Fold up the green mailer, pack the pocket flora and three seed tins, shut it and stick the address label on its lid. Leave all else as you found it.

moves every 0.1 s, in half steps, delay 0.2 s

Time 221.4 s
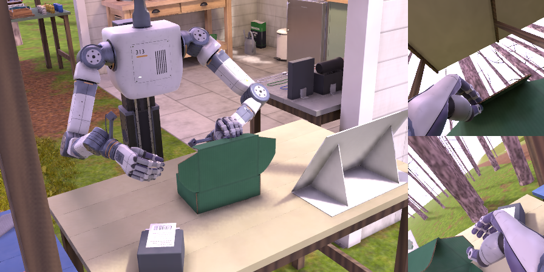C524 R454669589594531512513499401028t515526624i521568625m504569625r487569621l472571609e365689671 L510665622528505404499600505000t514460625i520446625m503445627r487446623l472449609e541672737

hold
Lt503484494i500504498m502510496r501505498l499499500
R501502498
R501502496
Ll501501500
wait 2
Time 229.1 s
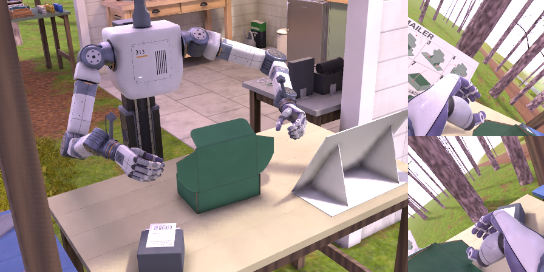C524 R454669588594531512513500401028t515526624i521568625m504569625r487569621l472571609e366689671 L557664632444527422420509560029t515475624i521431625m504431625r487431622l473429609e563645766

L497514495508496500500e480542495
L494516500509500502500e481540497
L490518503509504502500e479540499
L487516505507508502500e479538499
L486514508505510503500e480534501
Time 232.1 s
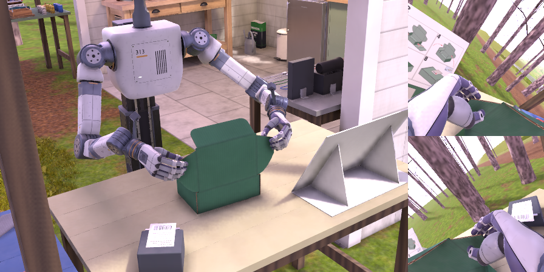C524 R472671591594531511512500401021t515529624i521565625m504565625r487565621l472566609e378691672 L542671627435531431427500568021t515471625i521435625m504436626r487435622l473433609e548671759

Rt500503500i500496500m500495500r500495500l500495500 Lt500495500i500505500m500506500r500506500l500505500
Rt500503500i500496500m500495500r500495500l500494500 Lt500495500i500505500m500506500r500506500l500505500
Rt500503500i500496500m500495500r500495500l500499500 Lt500495500i500505500m500506500r500500499l500505500
Rt500503500i500495500m500495500r500495500 Lt500497500i500505500m500506500l500505500
Rt500503500i500495500m500495500r500495500 Lt500500499i500505500l500502500
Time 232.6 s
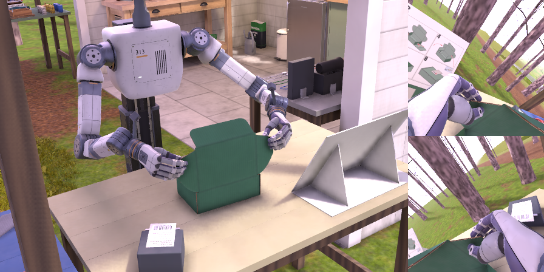C524 R472671591594531511512500401010t515533624i521559625m504557625r487557622l472559609e378691672 L542671627435531431427500568007t515465625i521442625m504444626r487443622l473441609e548671759

Rt500504500i500495500m500495500r500500499 Li500505500m500501499l500499500
Rt500499500i500495500r500500499 Lt500494498i500501499m500502498l500501500
Rt501505499i500498499m500500499r501498499l501499500 Lt501488497i500502498m500503498
Rt501510497i500497498m500499498r501498499 Lt501484496i499504498m500505498r500501500
Rt501514495i499496497m500498498 Lt502485495i499505498m500506497l501502499
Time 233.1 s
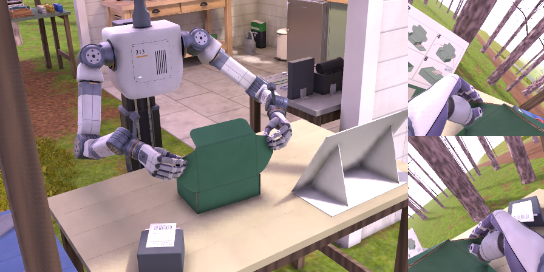C524 R472671591594531511512499401003t515534624i521553626m504552626r487556622l472560609e378691672 L542671627435531431427500568002t515464624i521448625m504447626r487441621l472442610e548671759

Rt501512496m500496498r500498499l500499500 Lm501507497l501503499
Rt501511496i499495498m500494498
Lt501487496r500501500l500501500
Rl500499500 Lm500507497
Ri500495498
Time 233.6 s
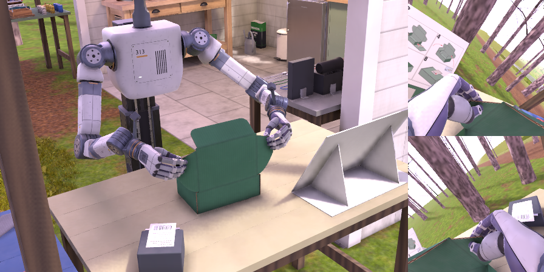C524 R472671591594531511512499401000t515537623i520551624m504552625r487555621l472559609e378691672 L542671627435531431427500569000t515461624i520448624m505447626r487442621l472445609e548671759

hold
Re468488481 Lt501487495r500501500l501502499
Re438472462
Re426458453
Re432452454 L500500500501500502500
Re438448454 Lr501502500l501500500
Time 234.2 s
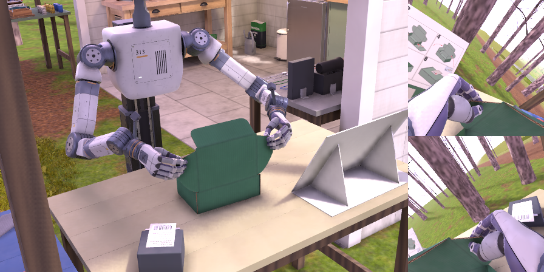C524 R472671591594531511512499401000t515537624i521551624m504552625r487555621l472558609e372688668 L542671627435531431427500569000t515461624i520448624m504447626r487443621l472445609e548671759

Re445446455
Re454446458
Re461446461
Re466446464
Re473448468
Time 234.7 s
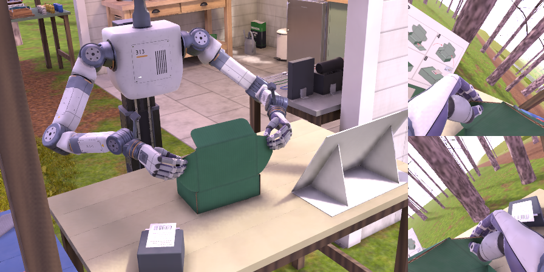C524 R472671591594531511512499401000t515537623i521551624m504552625r487555621l472558609e357675657 L542671627435531431427500569000t515461624i520448624m504447626r488444622l472445609e548671759

Re478450471
Re483452474
Re485454475
Re488458478
R499500504500506500500e494482491 L497502503500494500500
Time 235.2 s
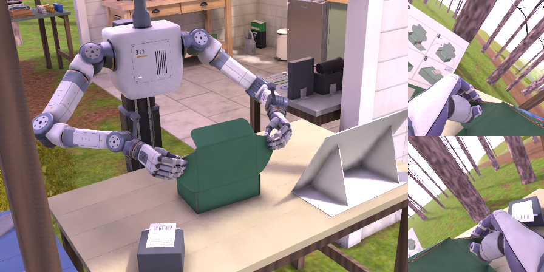C524 R472671591594531511512499401000t515537623i521551624m504552625r487555621l472558609e351663649 L542671627435531431427500569000t515461624i520448624m504447626r488444622l472445609e548671759

R499500511502516501500e502526516 L491502506500484500500
R499500519502526501500e514566538 L482502511500474500500i500506498r500502499
R498500525502532499500t500511497m501494497r500499500l500498499e526582551 L477500514501468502500
R502500531499538498500e538586556 L473500513501462502500
R507498533499540498500 L470500512499460502500
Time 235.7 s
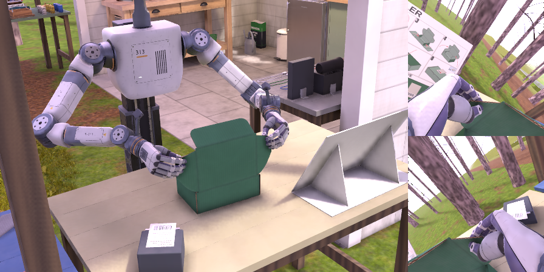C524 R471671593595532499499500400000t515537623i521551624m504552625r487555621l472559610e350663650 L541671629444531423419501559000t515461624i521448625m504447626r488444622l472444609e543677760

R512500536502540499500 L464500512498460501500
R516500537502540499500 L461502508498460501500
R520500536499540498500 L459502502501460502500e372544461
R526500535499540498500i500493498r500498499l500501500 L458502499501460502500t501489496e388528461
R530500534502540499500 L457502495501460502500e403518459
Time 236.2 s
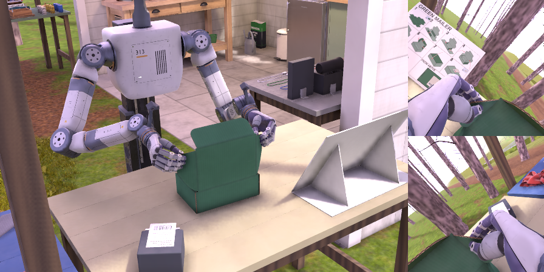C524 R472671599590532470469500405000t515538624i521552624m504552625r487554621l472557609e362682663 L536671632470531410405501531000t515460624i521447625m504447626r488445621l473445609e514695756

R532500529502538501500e594524527 L460502490502462501500e415508458
R530502529502536501500e585512517 L461504492502464501500e432502462
R526506535503532503500i499494497e573508520 L458508499504468499500e450500474
R516516543503524503500e553512529 L457516511504476499500e476502496
R504526548503512503500e521516534 L462526527502486501500e510504522
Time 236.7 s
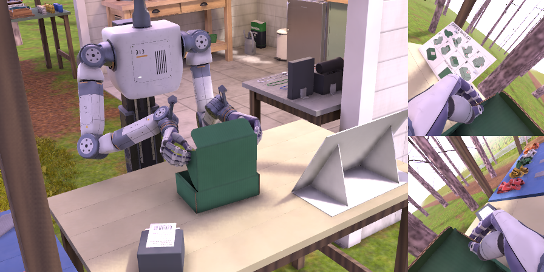C524 R476671606572532439435500424000t515538624i521553625m504552625r487552621l472558609e383690671 L528671632506532405400500494000t516461624i521447625m504448625r488445621l473445609e491700747

R493536552e493518535 L466538536t499489496e538504544
R490544548504498501500e478518533 L472546536502500501500e553502552
R490550542e473514530 L476550533e555498552
R489554536502498501500e470514528 L480552528e550496547
R493546527 L485544521e536496534
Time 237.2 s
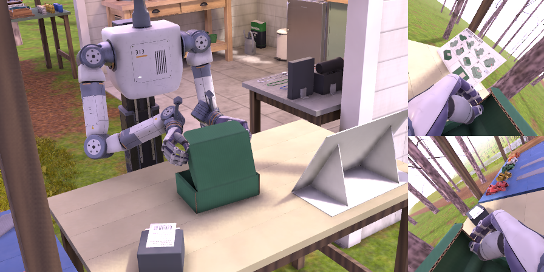C524 R474676615566533432428500430001t515538624i521555625m504553626r487552621l472558609e387694679 L521676639516533407401500483000t516461624i521446625m504447626r488445621l473445609e494700753

Rt500509497i499490497 L492528508
R505512503 L495512497
Lt499488496i499509496m500504498
hold
hold
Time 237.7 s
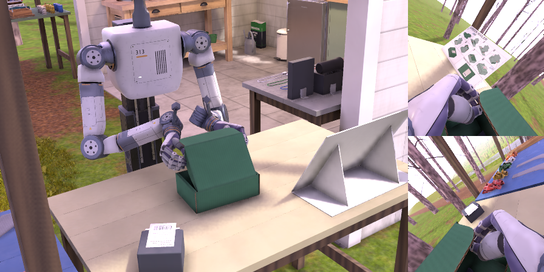C524 R472684621565533432428500431001t515537624i521554626m504551625r487552621l472558609e382696683 L518684645516533407401500483000t516461624i521446625m504448626r488445621l473445609e501700760

Lt499494498i500505498m500502499
Lt500499500i500501500m500501500
Lt500502500i500498500m500498500r500498500l500498500
Rt500511496m500496497 Lt500504500i500496500m500496500r500495500l500496500
Ri500490496m500496498 Lt500509500i500491500m500492499r500491500l500492500
Lt500521500i500483499m500479499r500483501l499481501
Lt499523500i499475499m501472498r500478501l499481501
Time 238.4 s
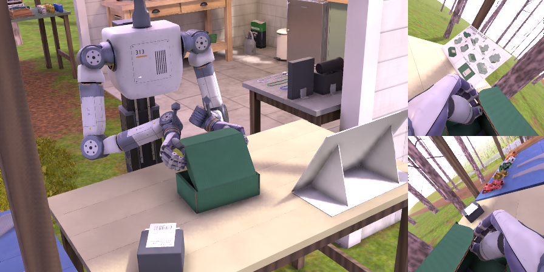C524 R472684621566533432428500431000t515537624i520554626m504551625r487552621l472558609e382696683 L518684644515534407401500484005t516464624i521442625m504446626r488443621l473443609e501700760

Li499474498m501475498l499483500
Li499484499m501482498r500490500l501489499
Li500499500m500497500l501493499
Li501507501m500504501
Li501507501m499506502
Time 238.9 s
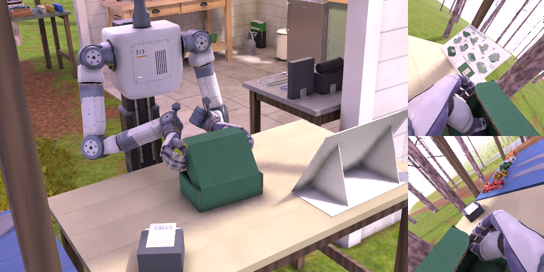C524 R472684621566533433428500430000t515537624i521552625m504551625r487552621l472558609e383696683 L518684644515534407401500484062t515488624i520410624m504413624r488419622l472419610e501700760

Lm500504501
hold
Lm500501500
hold
L501498512500502500500
L503496536
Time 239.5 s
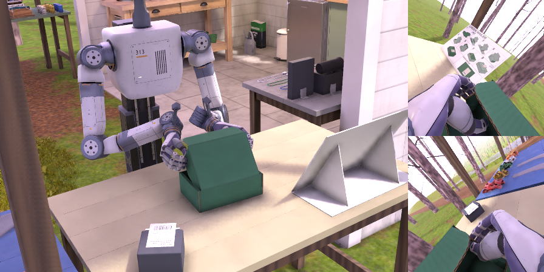C524 R472684621566533433428500430000t515537624i521552625m504551625r487552621l472558609e382696683 L518684644515534407401500484057t515489624i521418625m504418625r488417622l473415609e501700760

L512488553506508498500
L527478549515518494500e563480552
L541466529524530490500e600464534
L546458509531538486500e620450510
L538448496535542485500e623440488
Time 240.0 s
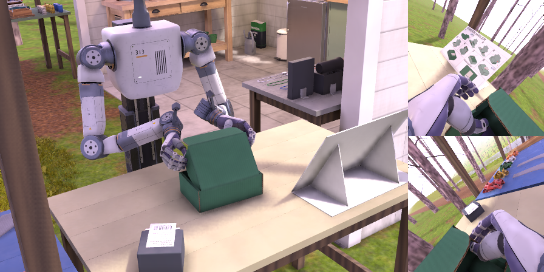C524 R472684621566533433429500430000t515537624i521552625m504551625r487552621l472558609e382696683 L520682653509538408400502491057t515489624i521418625m504418625r488417622l473415609e507698768

L526442487537542484500e616434468
L512438482539542484500e603430450
L503440479539542484500e588428442
Rt500510497i499491496 L496442476539544482500e575426433
L487448474537544484500
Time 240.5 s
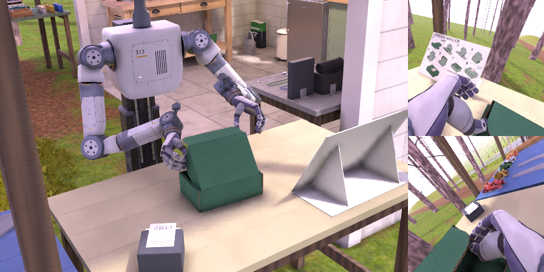C524 R472684621566534433429500430000t515537624i521552625m504551625r487552621l472558609e382696683 L527669652485567427406513532057t514489624i521418625m504418625r488417622l473415609e536683764

L474456472537544484500t502500500
L460466467537544484500t503500500
L445478463537542484500t505501500
Rm500498499 L432488460539542484500
L421496459539542484500t508503501
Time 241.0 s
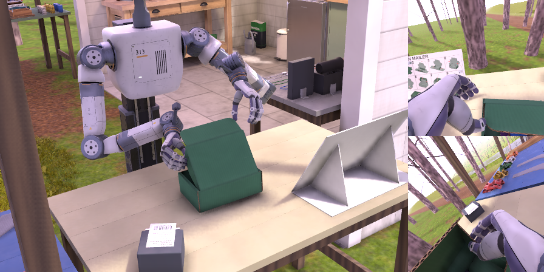C524 R472684621566534432428500430000t516537624i522553625m504550625r487552621l472558609e383696683 L523659647476587457425511565055t511487624i521418625m504418625r488417622l473415609e549667745

Rt495509497i498488496m500499500 L416500456537542484500t511502501
R509506504 L416506454536540486500t515499501
Rt493507497m500501500 L418512455534538487500t518494502e457456406
L427522459528532489500t520490502e466452426
Rt492505498m500502501 L441536464522524490500t523485501e472464447
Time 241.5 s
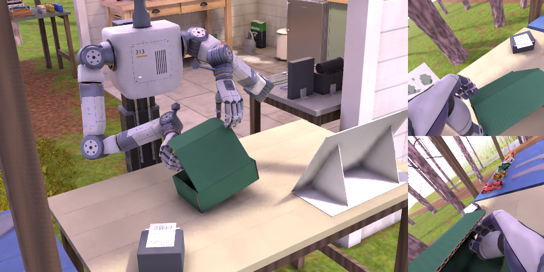C524 R471684620565534431427500431002t519541624i520565628m504550625r487552621l472558609e382696683 L503657639483599502459491591066t504498623i521418625m504418625r488417622l473415609e543655718

Rt494505498i500481493m500495498 L456546472516516492500t510489500e472486464
Ri500489496m501490496 L464548482513512495500t495499500
L474538488509510496500t491502500
L486522493
hold
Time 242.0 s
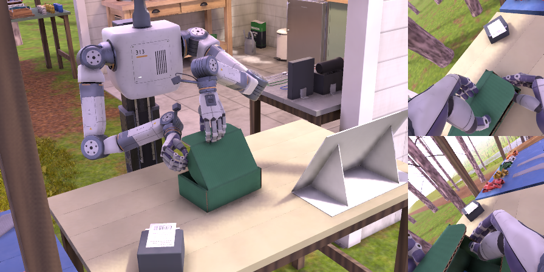C524 R472685621566534433429500430000t514537624i520551625m504550625r487552621l472558609e383696683 L491666633493597522476477594055t520487625i521416625m504418625r488417622l473415609e536648705

Rt499511496i500492496m500495497 Li501503501
Lt499501500
Rt499508498i500495498m500497498
Rt500502500i499498500m500499500 Li501504500
Rt500499500i499501500m500501500r500501500l500501500 Li502504500
Rt500497500i500503500m500503500r500504500l500504500
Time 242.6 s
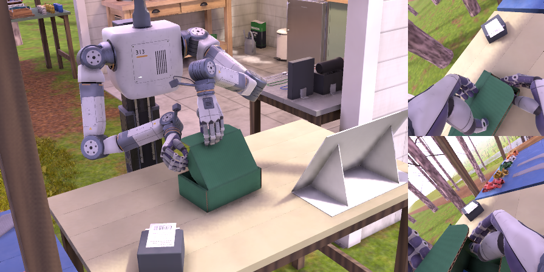C524 R472685621566535433429500430000t514536624i521550625m505549625r487552621l472558609e382696683 L490667632495597522476477594057t515489624i520416626m504418625r488417622l473415609e534648704

Rt501495500i500509501m500507500r500506500l500506500
Rt501483500i500519500m501518500r500517501l500515501
Rt501474500i500529500m500530500r500523501l499524501
Rt501466500i500535500m500540499r500536501l500528498
Rt501476500i500527500m499528500l500522496
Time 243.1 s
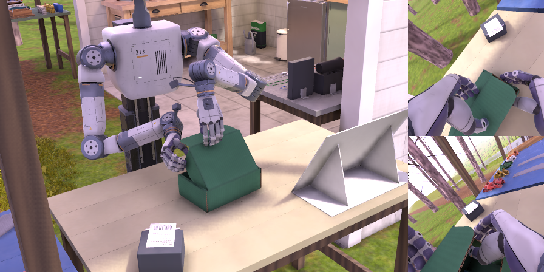C524 R473684621566534433429500430016t514528625i520560626m505559625r487560621l472565609e383696683 L490668632494597523477476594056t515489624i522418626m504418625r488417622l473415609e534648704

Rt501486499i500516499m499517499r500518500l501512497
Rm499506500r500508499 Li500501500
Rl500503499
Rl500503499
Li499501500
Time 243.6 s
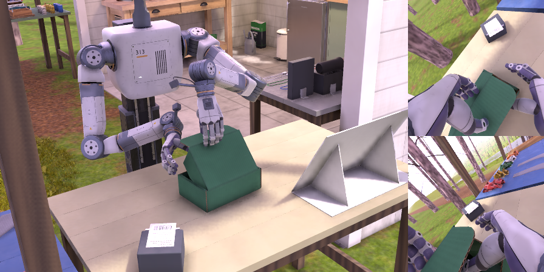C524 R473684621566534433429500430089t515495625i521598625m504599625r487599622l472597606e383696683 L490668632494597523477476594056t515489624i522419626m504418625r488417622l473415609e534648704

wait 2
R495500503
R477496516 Li500500499
R458492528501500502500
R445486521501494510500
R445480504501484520500e432484477
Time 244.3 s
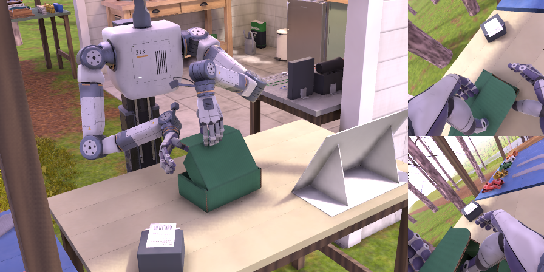C524 R470684623566534433429500430090t515494624i521599625m504600625r487600621l472598606e381697684 L490668632494597523477476594056t515489624i521419625m504418625r488417622l473415609e534649704

R451476480502472532500e422468448 Li500501501
R459472463502462539500e420454430
R466472457503460543500e424444425 Li501501501
R470474458503458543500e431434425
R479480460503458543500e439428427 L498508507493500498500
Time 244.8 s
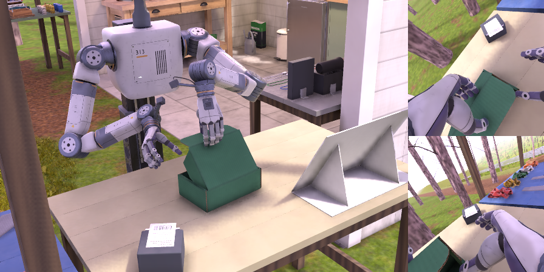C524 R458680622568549446444488418090t515494624i521599625m504600625r487600621l472598606e364691677 L490668632494597523477476594056t515489624i521418625m504418625r488417622l473415609e534649704

R485484460503458543500e453426432 L495514512487500497500
R494490460503460543500e469428436 L492518517482502496500
R500492461503460543500e480428439 L494518516480502495500
R504494462505460542500e492432444 L492522519478500495500
R504494462505458544500e501436448 L494522518478500495500i500501499
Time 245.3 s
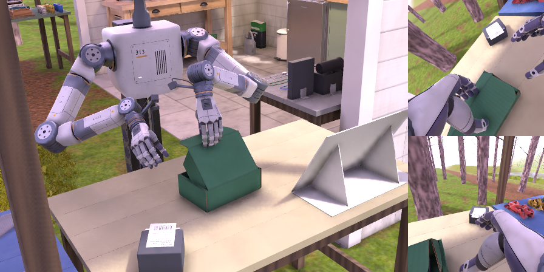C524 R453676612558577473488476404090t515494624i521599625m504600625r487600621l472598606e350674659 L489670634496599513477486596056t515489624i521418626m504418625r488417622l473415609e536651707

R505496464503458543500 L494520516482500496500
R509496464503458543500 L495516514486500495500
R516498465502456539500 L498510507491500498500i499502500
R524500465501454537500
R533504469500452533500 L502502501500500500500
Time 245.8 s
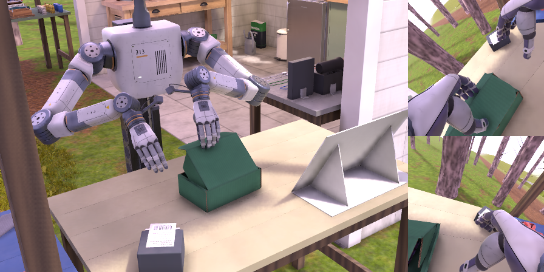C524 R453676604534594491527481406090t515494624i521599625m504600625r487600621l472598606e351658646 L487674637500600498476502597057t515489624i522417625m504418625r488417622l473415609e539657714

R544508472502448531500
R555512475500446525500 L500502500
R566516476501444520500
R572520481501444518500 Li500503501
R573526487500442515500
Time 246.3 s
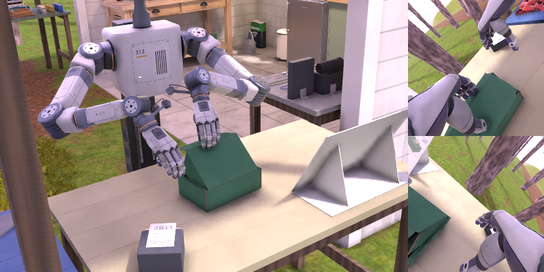C524 R463678596505600502572498430090t515494624i521599625m504600625r487600621l472598606e364650637 L487675637501600496476504597057t515489624i521417625m504418625r488417622l473415609e539657715

R573540504499442511500
R569556519500446506500
R555568529499454502500
R536574526498468501500
R515574519498482501500
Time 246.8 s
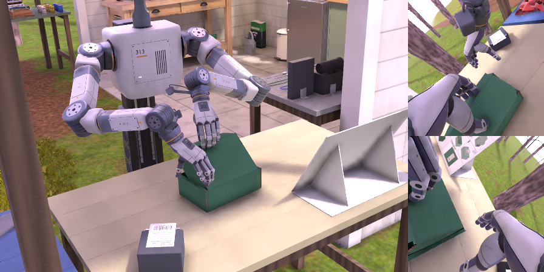C524 R480686595494600503595507469090t515494624i521599625m504600625r487600621l472598606e386648634 L487675637501600496476504597057t515489624i521418626m504418625r488417622l473415609e539657715

R503562512
R497536505 Li500502499
hold
hold
hold
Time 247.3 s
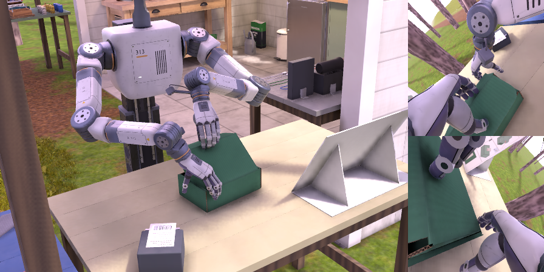C524 R484702599493600501598507484090t515494624i521599625m504600625r487600621l472598606e391654638 L487675637500600496476504597056t515489624i521418625m504418625r488417622l473415609e539657715

hold
Li499502500
hold
R498498501
hold
Li500502501
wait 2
R505502505500496500500 L501500502500494500500i501502500
R515502509501488498500 L502500506500482500500
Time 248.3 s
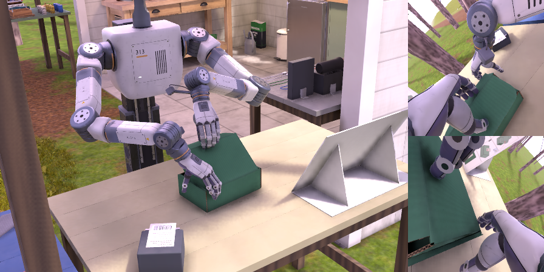C524 R484702600493600501598507484090t515494624i521599625m504600625r487600621l472598606e391654638 L487675637500600496476504597056t515489624i520418626m504418625r488417622l473415609e539657715

R520502513502482499500 L502504506498474499500
R522502515500480500500 L503512505493472496500
R522502515500480500500 L508524498483478492500
R522504513500482500500 L512536491474488488500
R518502512500486500500i501500500 L514548484472496487500t500499500i500500499
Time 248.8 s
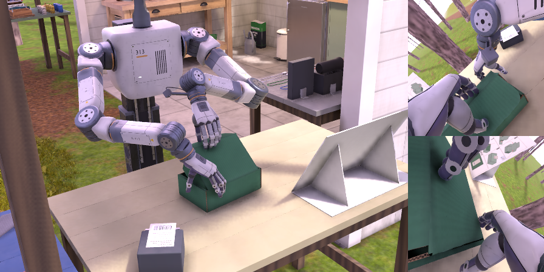C524 R488702602493600500600507496090t515494624i520599625m504600625r487600621l472598606e395654638 L488676638503600493460508591056t515489624i521419626m504418625r488417622l473415609e537659714

Ri502500501 L516552481476500488500t500497500e511520532
L513552486476500488500
L505548495472500487500t500495500i499500500
Ri503498500 L497542505472500487500
L496534509474500488500t501494500i500499501
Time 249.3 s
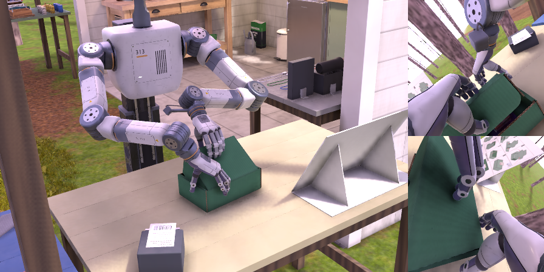C524 R491702604493600500600507504091t515494624i520601625m504600625r487600621l472598606e399654639 L491687634514595471459532585059t515492624i521419625m504418625r488417622l473415609e538664720

L498524507481500492500
Ri503498501 L499512502491502496500t501494500
L501504498
Ri503498501
Lt501495500
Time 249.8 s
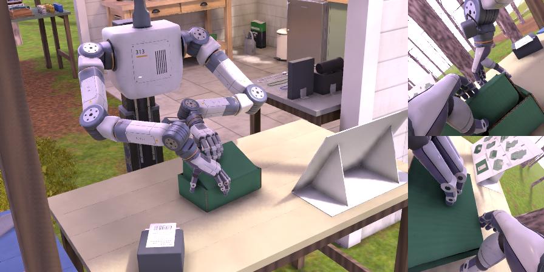C524 R491702603493600500600507503091t515494624i520600625m504600625r487600621l472598606e399654639 L490692635520588457462547579058t515490624i521417626m504418625r488417622l473415609e537670727

Rt500501500m500498500r500498500l500499501
Rt500512500i501499500m500488500r500488500l500489504 L501500498507500502500
Ri501500500m500488500r500488500 L500498500516500506500i500502499
Rt500511500m500488500r500488500l500491502 L498498501523500510500t501495500
Rt500511499i501500500m500488500r500488500l500487500 L499500502531500515500t501494500e500482475
R505482495t500499500m500488500r500488500l500489500e503486495 L497504505535500516500
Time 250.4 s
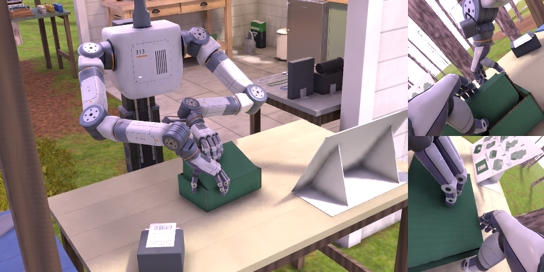C524 R491702603493600500600507503076t515504625i520600625m504590625r487590621l472589609e399654639 L490692636518590461461543582058t515490624i521416625m504417625r488417622l473415609e537670726

R512452484500500500500m500488500r500488500l500489500e513468488 L497510505535500516500t500494500i500504500m500503500
R507430471494510491500m500488500r500488500l500495500 L495518505531500515500t499495500i500504501
R488432462487524481500t500505500i500497501m500502500r500508500l500510500 L493524506526500514500t499497500m500505500
R465450460480534472500t500512499i500493501m500503499r500511500l500511500 L493528506519500509500t499499500
R455468464477538469500t500505500i500493500m500496500r500495500l500497499 L495532503512500505500t499501500m501504500
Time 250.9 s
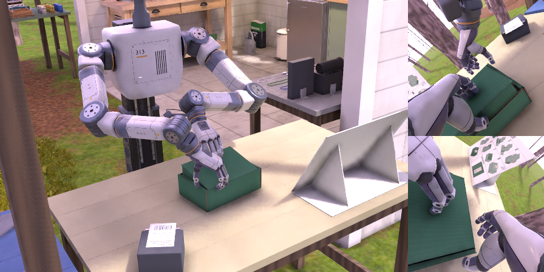C524 R492694601495600499600505501066t515505625i521600625m504572625r487572622l472573609e399649637 L489693637506599487457514589054t516485624i521417625m504415625r488417622l473415609e537666721

R453482471477540467500t500512500i500490499m500495500 L496524501t499504500
R456488474477540467500t500512500i500490499m500496500l500490500 L500514500502500501500
R457492472477540469500i500488500m500497500l500495500 L502498499507500502500t500503500
R457498472477540469500t500503500i500487500l500496500 L506474492512500505500
R459502471477540469500t500502500i500488500 L511452487514502507500t500501500i500500499m499500500
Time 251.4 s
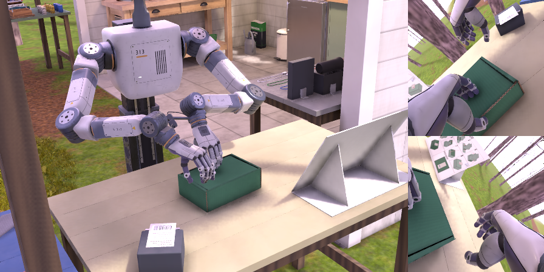C524 R483685591518596477593476471044t515520625i521587625m504569625r487568622l472573609e376656638 L488698638502600495457505590053t515487625i521419626m504419625r488417622l473415609e535668720

R458506474475540467500t500503500i500488500 L515436486512506507500i500499500m499498500
R460510473475540467500i500501500m500499500 L523450492509514504500i500498500
R460516473475540469500t501509498i500499499m500497499 L536470497502524501500m500498500e535470514
R462522473475540469500t500501500i500499500m500499500 L543486499498532501500
R462526473475540469500t500505499i500494500m500499500 L546492500498536501500
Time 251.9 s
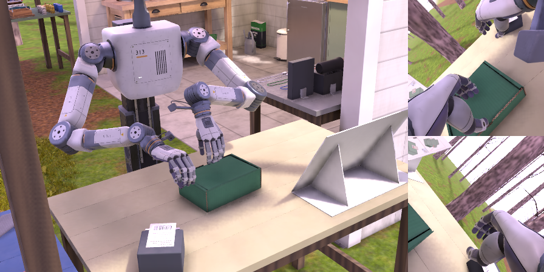C524 R473685583531581450567444451027t515526624i521571625m504566625r487567622l472569609e367674652 L490688637497600505461494592055t515488624i521419626m504419625r488417622l473415609e537662716

R462530475478540471500t499497501i500497501m500502501 L542494501498534501500
R464528474478536473500m500501500 L540494502498530501500
R469526477481532476500i500498500 L535496501496528501500
R478524485487526483500e623520598 L532496502498526501500
R483524492493520487500e599504569 L530498503498524501500
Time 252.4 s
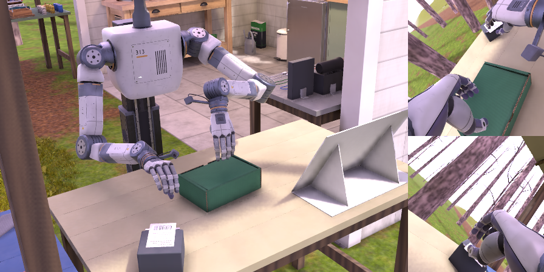C524 R463688575529560425531420448023t515529624i521569626m504566625r487567622l472569609e382695680 L501685637499600505489495599056t515488625i521418625m504418625r488417622l473415609e546657724

R488518493493516489500e566496540 L527496501498522501500
R492512494494510493500e541496520 L532496502498526501500
L537496501498532501500
R500500500 L544496501498534501500
R500500500500502500500 L544494503498536501500
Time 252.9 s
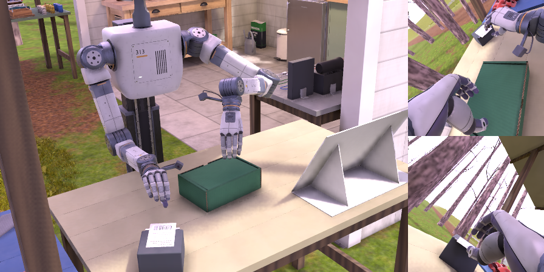C524 R458693572523551417513414451024t515528624i521567625m504566625r487567622l472569609e403697696 L508684637499600504509497600056t515488625i521418625m504418625r488417622l473415609e551654730

L544492503496536501500
L546494500496536501500
L539496500498532501500
L533496502498526501500
L519496501498518501500
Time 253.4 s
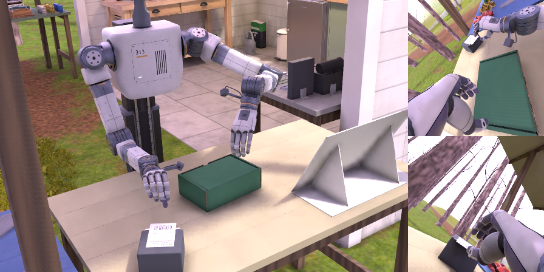C524 R458693572522550416512413452024t515528624i521567625m504566625r487567622l472569609e403697696 L520683637500600501542499591056t515488625i521418625m504418625r488417622l473415609e555650735

L509498502
hold
hold
R499518480e465500462
R496532460e437494426
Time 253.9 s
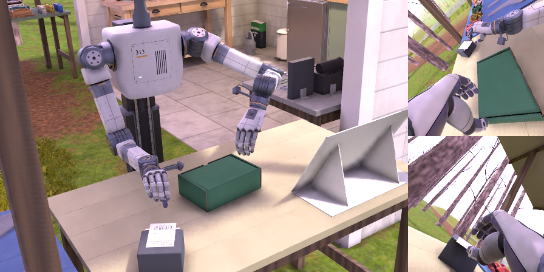C524 R458693572522550416512413452024t515528624i521567625m504566625r487567622l472569609e404697696 L525682638499600500554500584056t515488625i521418625m504418625r488417622l473415609e556649735

R492538446e436484415
R493530448500498500500
R497518451
R500508454
R501504456
